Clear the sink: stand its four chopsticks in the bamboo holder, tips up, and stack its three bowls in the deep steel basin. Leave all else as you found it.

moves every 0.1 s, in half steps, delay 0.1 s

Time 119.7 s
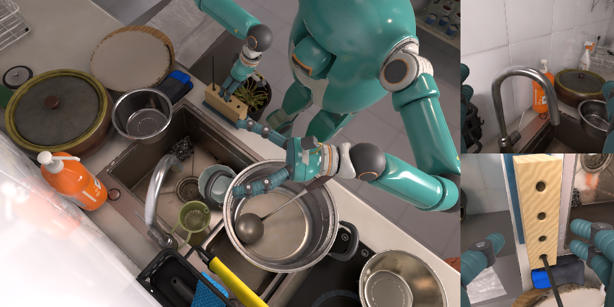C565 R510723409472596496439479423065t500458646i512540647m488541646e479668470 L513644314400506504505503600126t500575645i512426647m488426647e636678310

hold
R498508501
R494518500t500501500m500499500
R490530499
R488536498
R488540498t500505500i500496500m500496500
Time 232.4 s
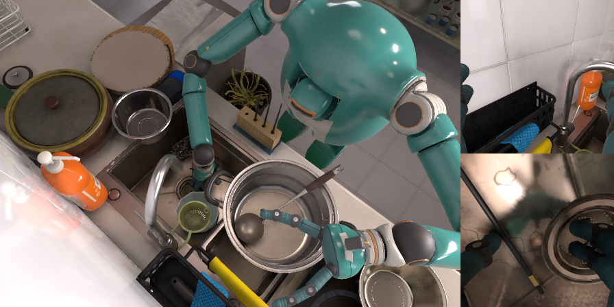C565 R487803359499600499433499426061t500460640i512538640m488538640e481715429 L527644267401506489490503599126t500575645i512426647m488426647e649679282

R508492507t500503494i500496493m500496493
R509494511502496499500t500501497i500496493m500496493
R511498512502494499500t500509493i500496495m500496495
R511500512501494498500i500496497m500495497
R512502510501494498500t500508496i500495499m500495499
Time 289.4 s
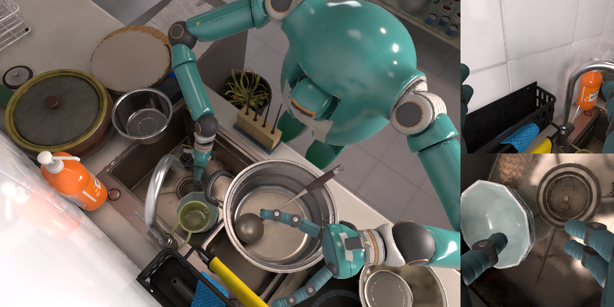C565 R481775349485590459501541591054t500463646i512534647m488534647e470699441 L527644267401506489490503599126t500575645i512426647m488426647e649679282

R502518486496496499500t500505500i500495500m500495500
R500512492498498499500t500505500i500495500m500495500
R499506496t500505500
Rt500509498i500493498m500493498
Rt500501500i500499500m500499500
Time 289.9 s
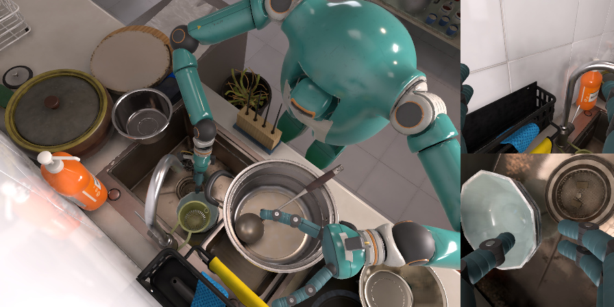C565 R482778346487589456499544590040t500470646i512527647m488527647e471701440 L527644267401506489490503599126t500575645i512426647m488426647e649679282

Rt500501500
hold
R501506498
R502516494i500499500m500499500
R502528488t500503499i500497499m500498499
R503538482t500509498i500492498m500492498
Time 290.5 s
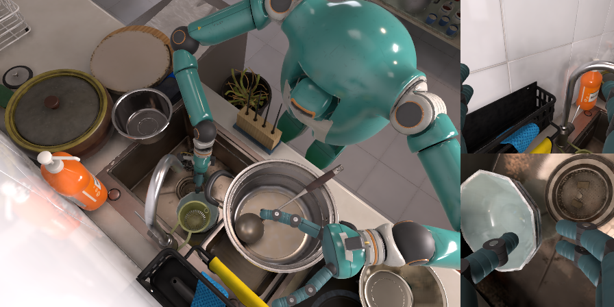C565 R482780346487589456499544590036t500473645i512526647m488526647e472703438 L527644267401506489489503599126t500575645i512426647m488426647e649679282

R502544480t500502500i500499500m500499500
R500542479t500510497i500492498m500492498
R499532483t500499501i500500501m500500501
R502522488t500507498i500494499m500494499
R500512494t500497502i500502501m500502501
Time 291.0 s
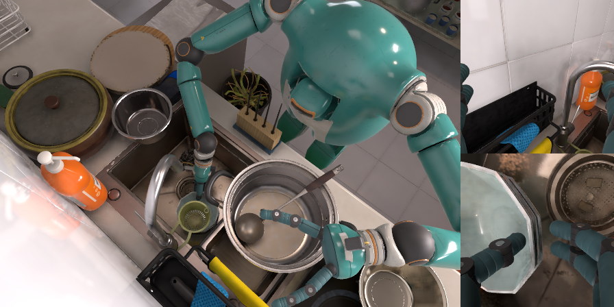C565 R482790341487589457499544590023t500480644i512520646m488520645e475708433 L527644267401506489489503599126t500575645i512426647m488426647e649679282

R501504498t500497502i500502501m500502501
Rt500495502
Rt500503501i500497501m500497501
Rt500505500
Ri500495500m500495500
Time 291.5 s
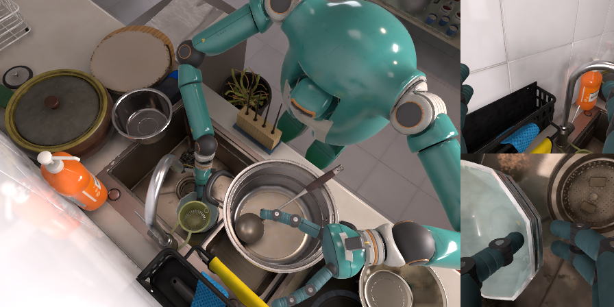C565 R482791340487589457499544590021t500481646i512519647m488519647e476708432 L527644267401506489490503599126t500575645i512426647m488426647e649679282

Rt500505500i500494500m500494500
Rt500505500i500494500m500495500
Rt500505500i500495500m500495500
Rt500505500i500494500m500494500
Rt500501500i500494500m500494500
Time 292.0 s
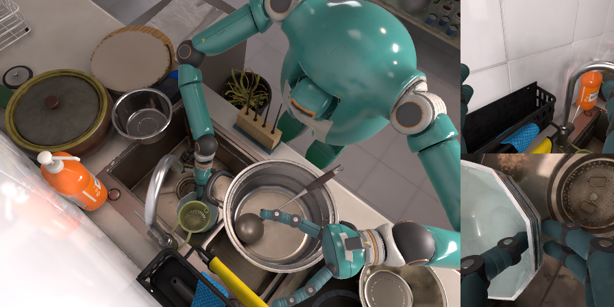C565 R482791340487589457499544590008t500487646i512511647m488513647e476708433 L527644267401506489490503599126t500575645i512426647m488426647e649679282

Rt500499500i500497500m500499500
Rt500509496i500494497m500493497
R501498498t500521490i500486493m500485493
R500492500t500530482i500478488m500477488
R499484502t500529482i500477487m500476487
R498472508i500476486m500475486
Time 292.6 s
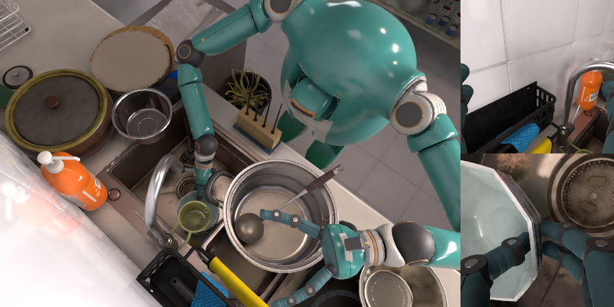C565 R482790341487589457499543590002t500491644i512509646m488510647e475708433 L527644267401506489490503599126t500575645i512426647m488426647e649679282

R500464513m500475487
R499456523i500476487
R499454529t500529482i500477488m500476488
R498460529t500530481m500477488
R500470519t500531480i500478489
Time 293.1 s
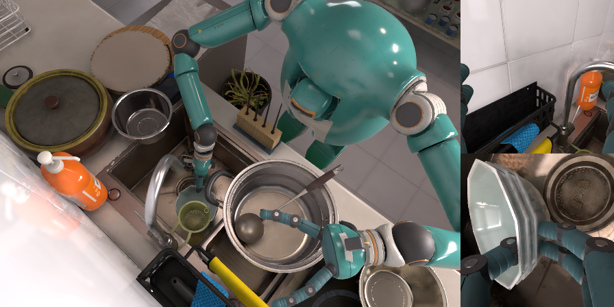C565 R482780347487590457499543590003t500489646i512508646m488510646e471701439 L527644267401506489490503599126t500575645i512426647m488426647e649679282

R501482509
R501492502
hold
hold
hold
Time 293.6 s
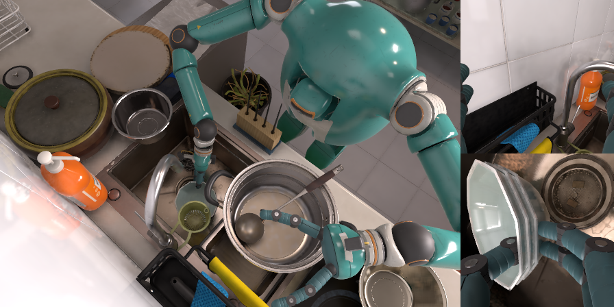C565 R482779348487590458499543590003t500489646i512508646m488510646e470700440 L527644267401506489490503599126t500575645i512426647m488426647e649679282

R500490508i500479489
R500482519500504500500
R498464539506508502500
R498444556508512500500t500532479
R494424561508514500500
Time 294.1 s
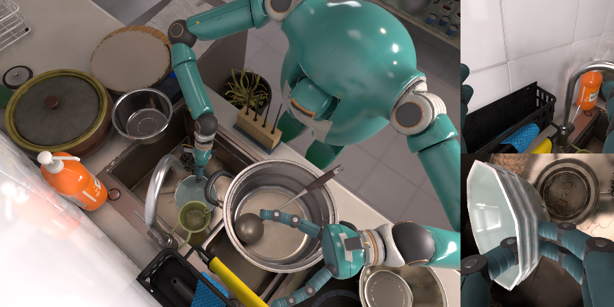C565 R481770357484592464505538593003t500489646i512508646m488510646e468695445 L527644267401506489490503599126t500575645i512426647m488426647e649679282

R495412557506516500500
R494404546504516499500
R493398538502516499500
R492394527498514499500
R490392520496514499500m500477489
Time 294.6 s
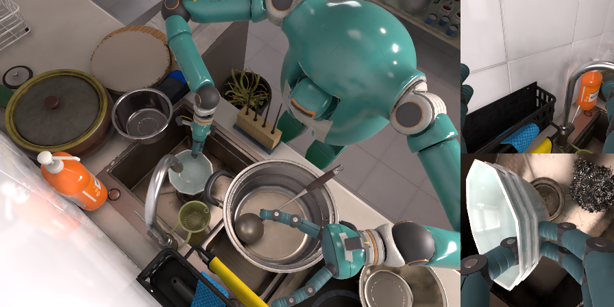C565 R479744368480593469518534592003t500489646i512508646m488510646e465679454 L527644267401506489490503599126t500575645i512426647m488426647e649679282

R488392513494514498500
R486392512492516498500
R483394514492516498500
R480394517492516498500
R474398523492518500500
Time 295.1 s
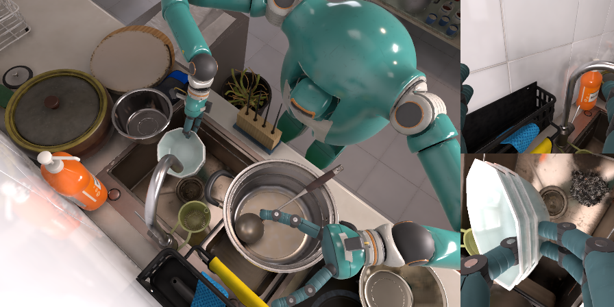C565 R476719371479592468531538587003t500489646i512508646m488510646e465664461 L527644267401506489490503599126t500575645i512426647m488426647e649679282

R467404532494520500500i500479490
R459414544496522501500
R448426553496524501500
R439446563499528502500
R433464569501528502500
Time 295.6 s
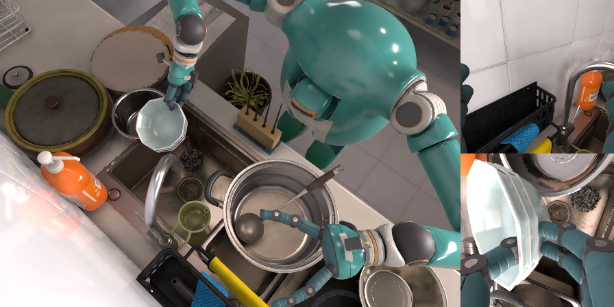C565 R463699384472592471549539578003t500489646i512508646m488510646e470653474 L527644267401506489490503599126t500575645i512426647m488426647e649679282

R430484571503528503500
R431498567503528503500
R445508556504522501500m500478489
R463510539503516503500
R481510521501508502500t500532478
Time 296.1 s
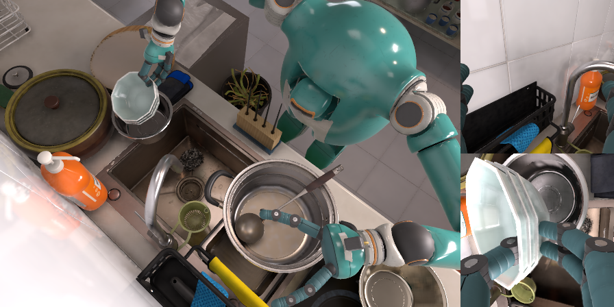C565 R448699400467593482564536567003t500489646i512508646m488510646e475650485 L527644267401506489490503599126t500575645i512426647m488426647e649679282

R491506508
hold
hold
hold
R504508499
R504522499499502504500
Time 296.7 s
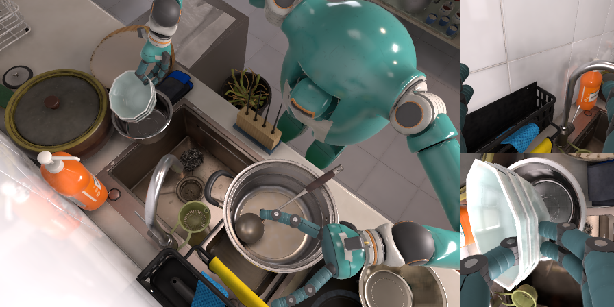C565 R446701401467593483565536567003t500489646i512508646m488510646e475651485 L527644267401506489490503599126t500575645i512426647m488426647e649679282

R504544499
R504558499
R506568500
R502564501497500503500
R502556501
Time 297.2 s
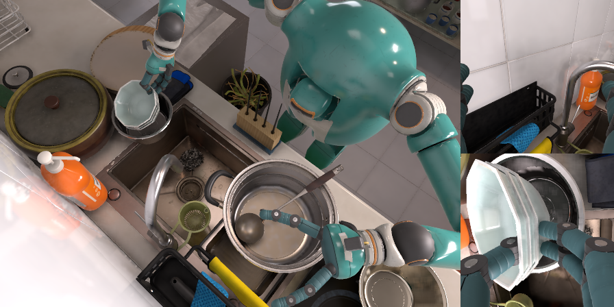C565 R447716401465592483565536566003t500489646i512508646m488510646e474656485 L527644267401506489490503599126t500575645i512426647m488426647e649679282

R502542501i500479490
R504528499
R502516501
R500510500503500497500e496500493
R498510499509500492500e492498485
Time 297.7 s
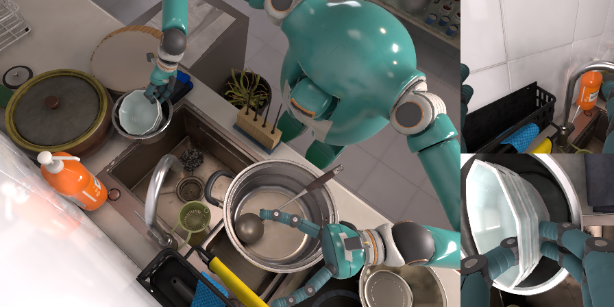C565 R447727401466593484566535567003t500489646i512508646m488510646e473659483 L527644267401506489489503599126t500575645i512426647m488426647e649679282

R497508497514500488500e486506471
R497508497518500482500t500532478e483514461
R497516495521500479500
R495516494519500481500t500531479i500478489
R497516495512500489500t500530480
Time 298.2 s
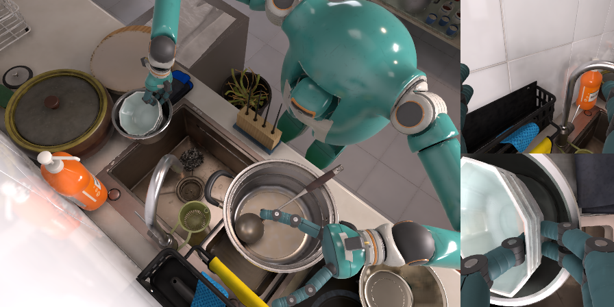C565 R446729400482598500570513570001t500491644i512510647m488510646e468662474 L527644267401506489489503599126t500575645i512426647m488426647e649679282

R499516498t500529481i500476488m500477488
R500514500
hold
hold
R499510502t500522487i500481491m500482491
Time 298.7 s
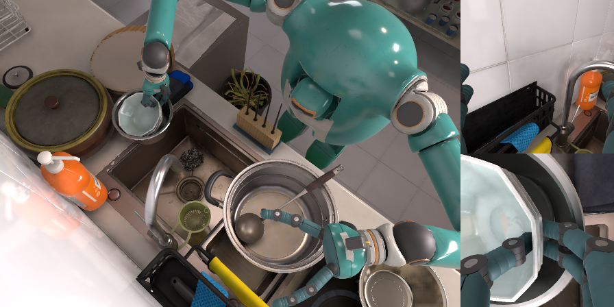C565 R446730400483599502570511571001t500492644i512510647m488510646e468663472 L528644267401506489490503599126t500575645i512426647m488426647e649679282

R499508502t500508497i500493498m500494498
R501504502t500499500i500501500m500501500
R501502502
R503498503t500499499i500501499m500502499
R506494506t500501499i500499499m500500499
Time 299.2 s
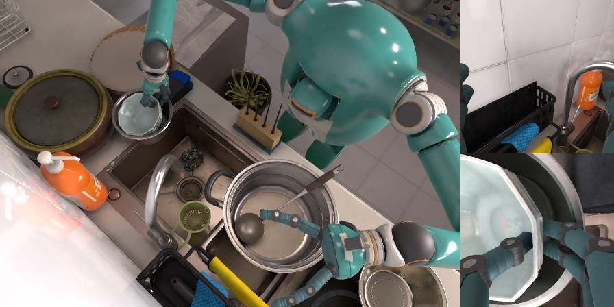C565 R446729400483599501570511571006t500489644i512512647m488512647e468663472 L527644267401506489489503599126t500575645i512426647m488426647e649679282

R508488509t500496500i500505500m500505500
R508484509t500494500i500506499m500506500
R510480509t500487501i500511499m500512500
R510476509t500494501i500504499m500505499
R511466512497500503500t500491501i500507500m500508500
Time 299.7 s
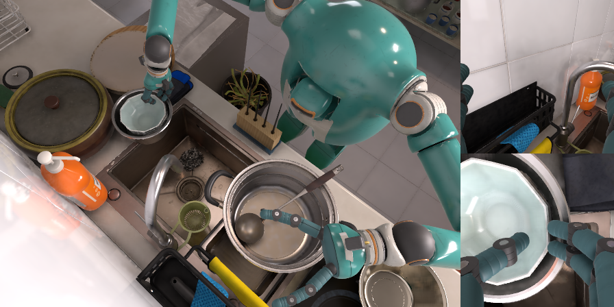C565 R449725402483598501570511571024t500480645i512521646m488521646e469660475 L527644267401506489490503599126t500575645i512426647m488426647e649678282

R514454515491500508500m500504500
R519440520486500512500t500493501i500506501m500506501
R522432524482500518500i500504500
R524434524482500518500t500494500i500505500m500505500
R524442524485500516500t500496500
